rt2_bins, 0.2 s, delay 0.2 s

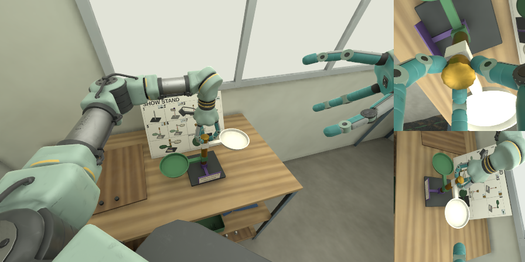R 465 -74 1352, -9 84 -54, 95 24 20, 142, tips 0 -82 147, 71 41 147, -71 41 147. L 537 202 1065, -3 -1 -100, 68 73 -2, 29, tips 0 22 145, 19 -13 146, -19 -11 146. Base. Head 25 42. Camera 104 35 1519, 67 31 -67, 42 -91 0

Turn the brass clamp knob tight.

0 128 128 128 128 128 128 0 128 128 128 128 128 128 128 128 128 128 128 128 126 126 45 230 128 126 126 124 130 124 132 129 124 128 128 128 128 128
